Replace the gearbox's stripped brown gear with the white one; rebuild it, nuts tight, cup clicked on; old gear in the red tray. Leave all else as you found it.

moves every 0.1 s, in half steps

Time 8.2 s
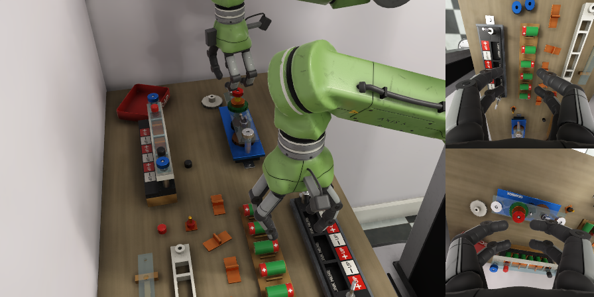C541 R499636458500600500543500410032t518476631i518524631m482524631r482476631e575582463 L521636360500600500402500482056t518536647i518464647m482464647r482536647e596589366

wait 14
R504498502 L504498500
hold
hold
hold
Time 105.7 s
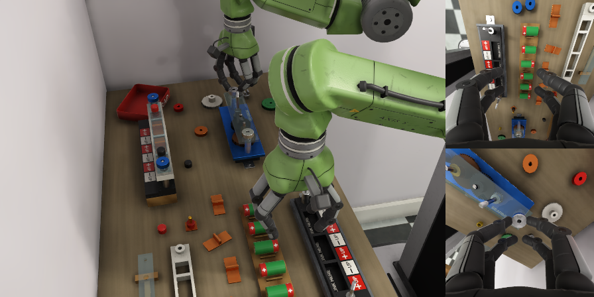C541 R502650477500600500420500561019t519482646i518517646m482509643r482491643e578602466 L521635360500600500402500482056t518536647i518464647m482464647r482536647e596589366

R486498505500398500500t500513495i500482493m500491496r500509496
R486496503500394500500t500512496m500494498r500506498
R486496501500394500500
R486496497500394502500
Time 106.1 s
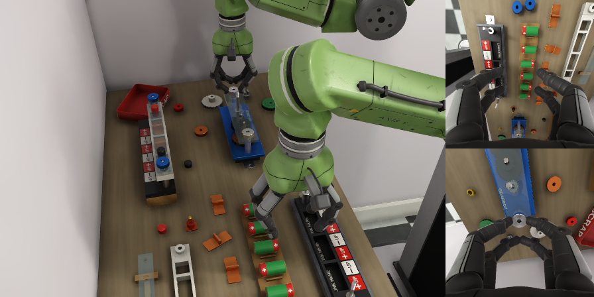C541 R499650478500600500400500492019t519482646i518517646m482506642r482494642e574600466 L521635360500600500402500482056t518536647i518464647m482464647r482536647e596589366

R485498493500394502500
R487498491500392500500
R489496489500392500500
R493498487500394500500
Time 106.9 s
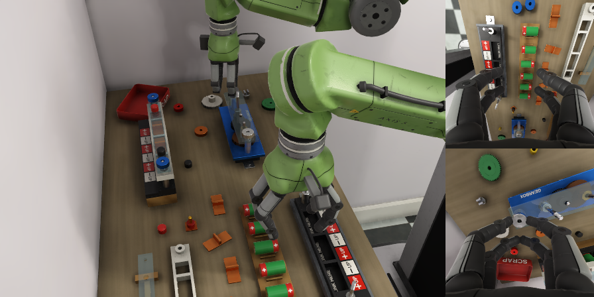C541 R495650473500600500491500400019t519482646i518517646m482506642r482494642e571598466 L521636360500600500402500482056t518536647i518464647m482464647r482536647e596589366

hold
R502498502500500500500
hold
hold
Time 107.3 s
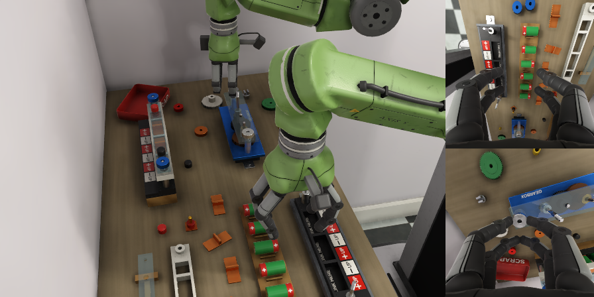C541 R495650473500600500493500400019t519483646i518517646m482506642r482494642e571598466 L521635360500600500402500482056t518536647i518464647m482464647r482536647e596589366

R502498500500502500500t500509497i500486495m500495498r500505498
R502498502500512500500t500503499i500495498m500498499r500502499
R505498508500546500500t500499500i500501500m500501500r500499500
R507498513500584500500t500499500i500501500
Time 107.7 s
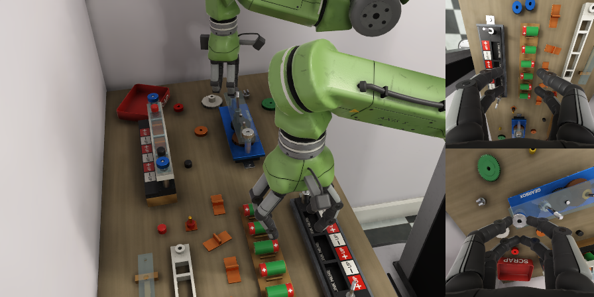C541 R495650474500600500480500402020t519482646i518518646m482507643r482493643e571598466 L521635360500600500402500482056t518536647i518464647m482464647r482536647e596589366

R510498515500604500500t500498500i500502500m500502500r500498500
R511498513500608500500t500497500i500502500m500503500r500497500
R513498513500608500500t500496500i500503500m500503500r500497500
R515500511500608500500t500498500
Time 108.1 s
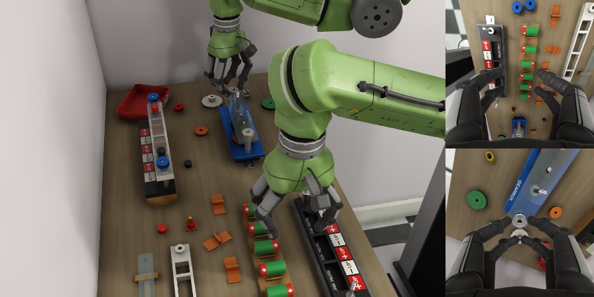C541 R497650477500600500419500442026t519479646i518521647m482509643r482490643e573600466 L521635360500600500402500482056t518536647i518464647m482464647r482536647e596589366

R517500506500608500500i500501500m500508502r500492502
R518498502500608500500m500509503r500491503
R520498498500610500500m500509503r500491503
R520500496500610500500m500506502r500494502
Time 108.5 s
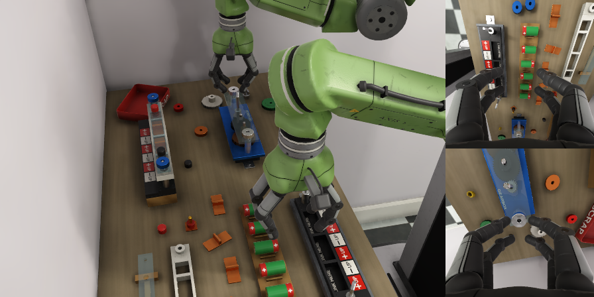C541 R500650478500600500401500515028t519478646i518522647m482518645r482482645e576601466 L521635360500600500402500482056t518536647i518464647m482464647r482536647e596589366

R517500492500608500500m500504501r500496501
R515498490500600500500
R509498493500566500500
hold
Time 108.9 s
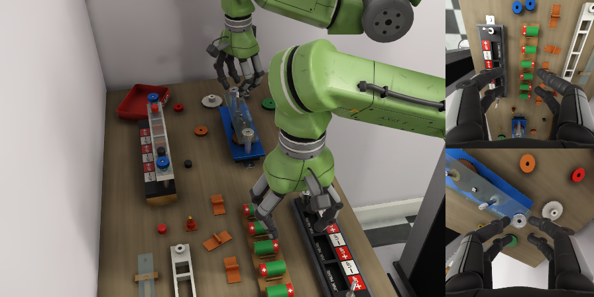C541 R503650476500600500431500572028t519478646i518522647m482521646r482479646e578602466 L521635360500600500402500482056t518536647i518464647m482464647r482536647e596589366

hold
R502500500500500500500
hold
hold
R502498500500498500500t500502500i500497500m500498500r500502500
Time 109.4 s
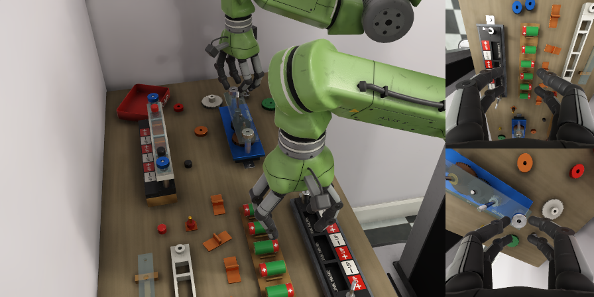C541 R503650476500600500433500574028t519478646i518522647m482521646r482479646e578602466 L521635360500600500402500482056t518536647i518464647m482464647r482536647e596589366

R502498500500496500500t500505500i500495500m500496500r500504500
R502498502500494500500i500495500
R500500502500494500500t500505500i500495500m500496500r500504500
R500500502500494500500t500502499i500496499m500498500r500502500
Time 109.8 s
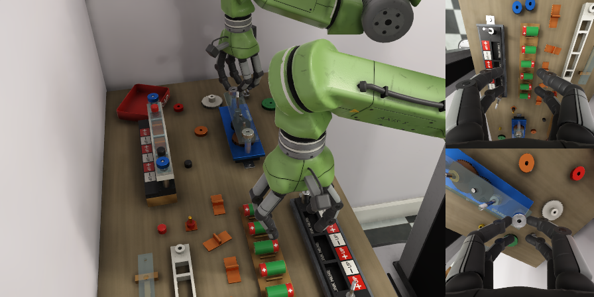C541 R503650476500600500430500571021t519481647i518518647m482517646r482483646e578602466 L521635360500600500402500482056t518536647i518464647m482464647r482536647e596589366

R500498502500488500500t499507497i500490496m500492497r500508497
R496498504500454500500t499512495i500484493m500486494r500514494
R491498507500418500500t500513495i500482493m500486494r500514494
R487498507500398500500t500514495i500482493m500490496r500510496
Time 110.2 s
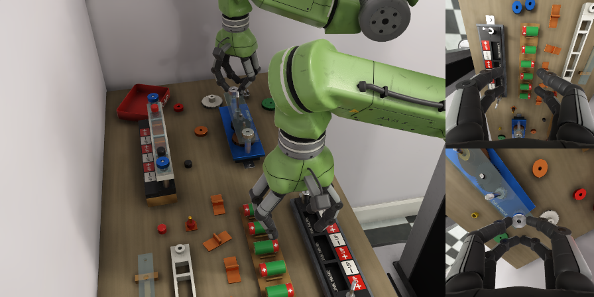C541 R501650477500600500408500539019t519482646i518517646m482506642r482494642e577601466 L521636360500600500402500482056t518536647i518464647m482464647r482536647e596589366

R486498503500394502500i500482493
R486498501498392502500
R486498497500392500500
R485498495500394500500
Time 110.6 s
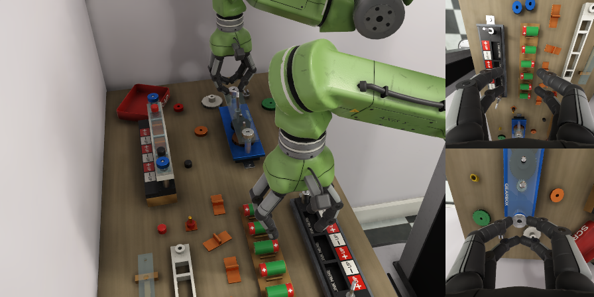C541 R498650477500600500406500465018t519483646i518517646m482506642r482494642e574600466 L521635360500600500402500482056t518536647i518464647m482464647r482536647e596589366

R487498491500394500500
R489498489500392500500
R491498487500392502500
R495498486500394502500
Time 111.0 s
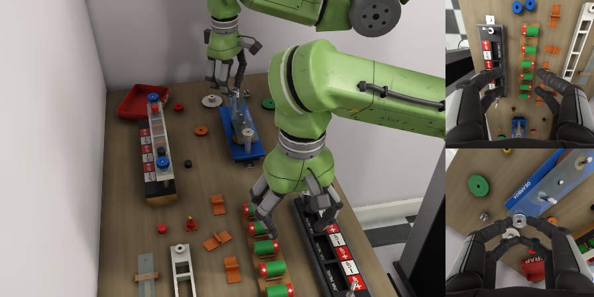C541 R496650475500600500456500410018t519483646i518517646m482506642r482494642e571599466 L521635360500600500402500482056t518536647i518464647m482464647r482536647e596589366

R497496486500400500500
R499498490500434500500
hold
hold
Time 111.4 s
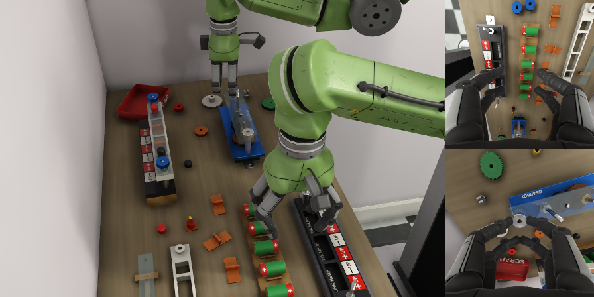C541 R495650473500600500493500400018t518483646i518518646m482506642r482494642e571598466 L521635360500600500402500482056t518536647i518464647m482464647r482536647e596589366

hold
R502498502500502500500t500506498i500490497m500497499r500503499
R502498502500510500500t500499500i500499500m500499500r500501500
R503498508500546500500i500501500m500501500r500499500
R505498514500584500500t500498500i500501500m500502500r500498500
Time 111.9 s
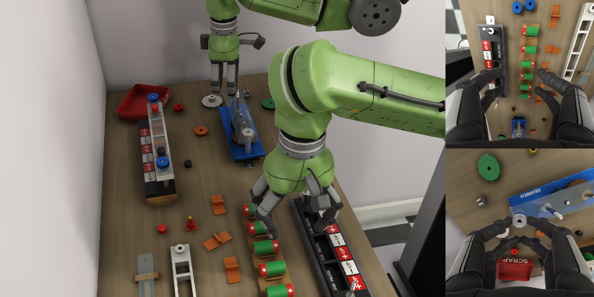C541 R495650474500600500480500402021t518481646i518519647m482507642r482493642e571598466 L521636360500600500402500482056t518536647i518464647m482464647r482536647e596589366

R510498515500604500500t500498500i500502500m500502500r500498500
R511500513500608500500t500497500i500502500m500503500r500497500
R513498513500608500500i500503499m500503500r500497500
R517498510500608500500m500505501r500495501
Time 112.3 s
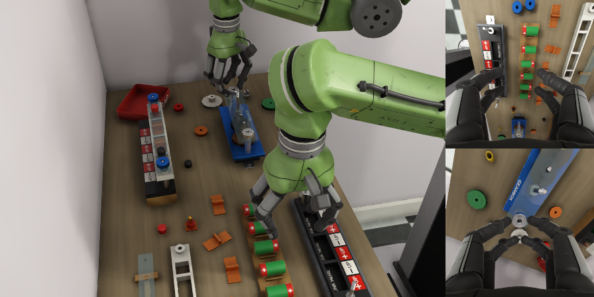C541 R497650477500600500419500442026t518479646i518521647m482510642r482490642e572600466 L521635360500600500402500482056t518536647i518464647m482464647r482536647e596589366

R519500506500608500500i500501500m500508503r500492503
R518500502500610500500m500509503r500491503
R518500498500608500500m500508503r500492503
R518498496500608500500
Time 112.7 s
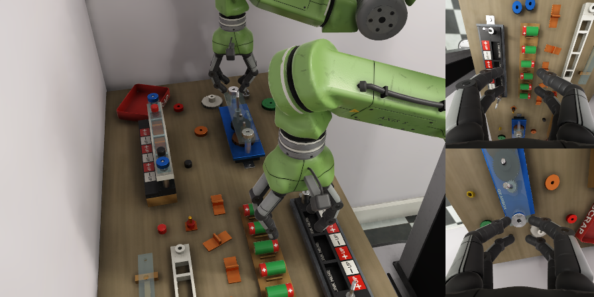C541 R500650478500600500401500515028t518478646i518522647m482519645r482481645e575601466 L521635360500600500402500482056t518536647i518464647m482464647r482536647e596589366

R517498492500608500500m500503501r500497501
R515498492500602500500
R511500493500566500500
R506498497500526500500m500501500r500499500
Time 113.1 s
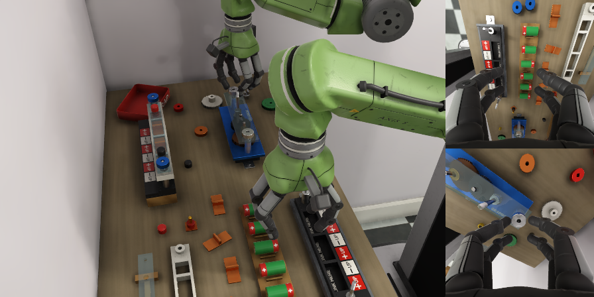C541 R503650476500600500431500572028t518478646i518522647m482521646r482479646e578602466 L521635360500600500402500482056t518536647i518464647m482464647r482536647e596589366

hold
hold
R500500500t500502500i500497500m500498500r500502500
R500500500500496500500t500505500i500494500m500496500r500504500
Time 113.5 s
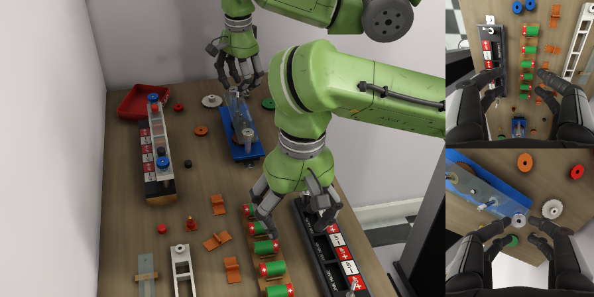C541 R503650476500600500432500573026t518479646i518521647m482521646r482479646e578602466 L521635360500600500402500482056t518536647i518464647m482464647r482536647e596589366

R502500500500494500500
R502500500500494500500t500499500i500496500m500496500r500504500
R500500500500494500500t500503499i500496498m500497499r500503499
R500500502500488500500t500508497i500488495m500491497r500509497
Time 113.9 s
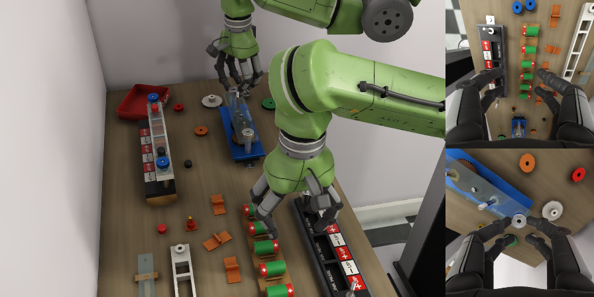C541 R503650476500600500428500570022t519480647i518518647m482517646r482483646e578602466 L521635360500600500402500482056t518536647i518464647m482464647r482536647e596589366

R496498504500454500500t500510497i500486495m500490496r500511496
R491498507500418500500t500506498i500492498m500496499r500504499
R486498505500398500500
R486498503500394500500t500507497i500490496m500501500r500499500
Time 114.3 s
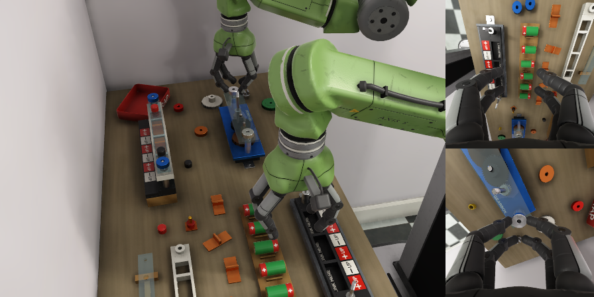C541 R501650478500600500402500520020t519481646i518518647m482511644r482490644e576601466 L521635360500600500402500482056t518536647i518464647m482464647r482536647e596589366

R486498501498394500500t500508497i500488495m500498499r500502499
R486498499498392502500t500509497i500486495m500496498r500504498
R485498495500392502500t500510497i500484494m500494498r500505498
R487498491500394502500t500512496i500483493m500494497r500506497
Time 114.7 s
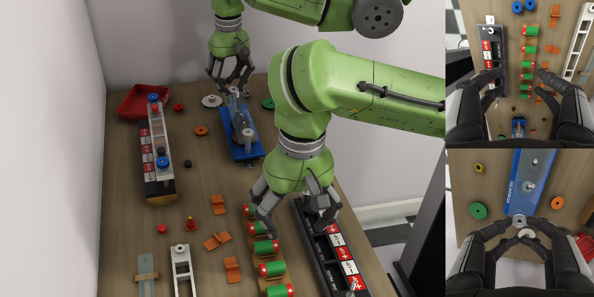C541 R497650477500600500415500447019t519482646i518517646m482507642r482493642e573600466 L521635360500600500402500482056t518536647i518464647m482464647r482536647e596589366

R489496489500394500500i500482493m500495498r500505498
R491498487500394500500
R495498486500394502500
R497496486500400502500
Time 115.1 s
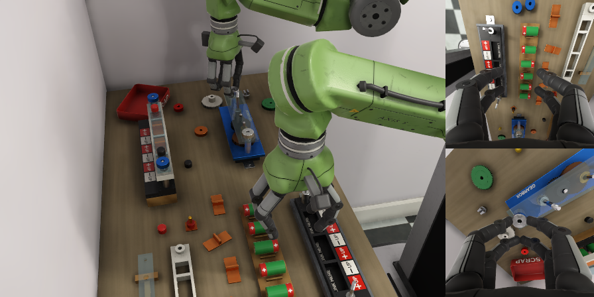C541 R495650474500600500473500404019t519483646i518518646m482506642r482494642e571599466 L521635360500600500402500482056t518536647i518464647m482464647r482536647e596589366

R499498490500434500500
R502498496
R502498500500496500500t500507497i500487495m500501500r500499500
hold
Rt500506498i500489496m500500501r500500501
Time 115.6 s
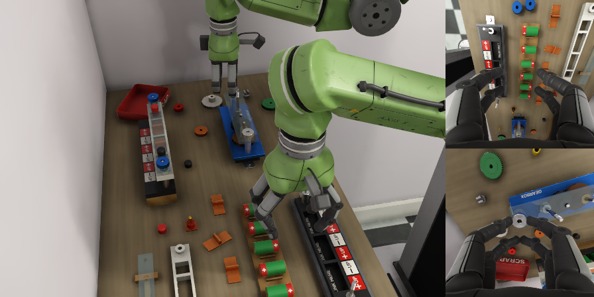C541 R495650473500600500493500400019t519482646i518518646m482507642r482493642e571598466 L521635360500600500402500482056t518536647i518464647m482464647r482536647e596589366

R502498502500502500500t500502499i500496499m500499500r500501500
R502498504500510500500t500499500i500501500m500499500r500501500
R505498508500546500500i500501500m500501499r500499499
R505498514500584500500t500498500i500501500m500502500r500498500
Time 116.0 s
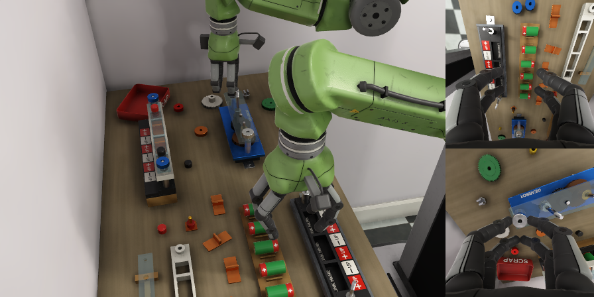C541 R495650474500600500480500402022t519481646i518520647m482507643r482493643e571598466 L521635360500600500402500482056t518536647i518464647m482464647r482536647e596589366

R508498515500604500500t500497500i500502500m500503500r500497500
R511500513500608500500i500503500m500503500r500497500
R515498511500610500500t500499500
R517498508500608500500m500506502r500494502
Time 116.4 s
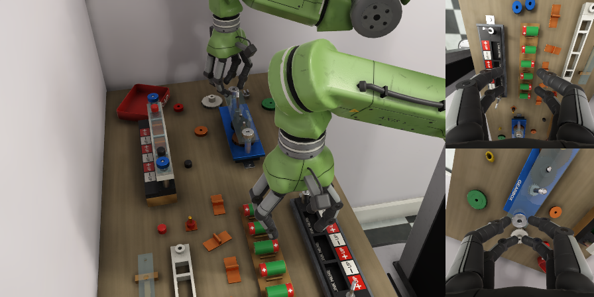C541 R497650477500600500419500442027t519478646i518522647m482510642r482490642e572599466 L521635360500600500402500482056t518536647i518464647m482464647r482536647e596589366

R517498506500608500500m500508503r500492503
R518500502500608500500t500499500m500509503r500491503
R520500500500610500500m500507502r500493502
R518500496500610500500
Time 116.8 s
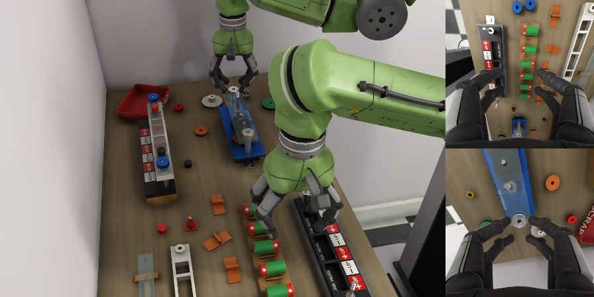C541 R500650478500600500401500515028t519478646i518522647m482519645r482481645e576601466 L521635360500600500402500482056t518536647i518464647m482464647r482536647e596589366

R518498494500608498500m500503501r500497501
R515498492500602498500
R509498493500566500500
hold
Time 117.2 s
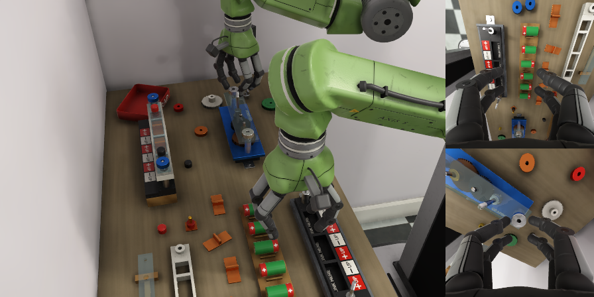C541 R503650476500600500431500573029t519478646i518523647m482522646r482478646e578602466 L521635360500600500402500482056t518536647i518464647m482464647r482536647e596589366

R502500500500504500500
R502500500
hold
hold
hold
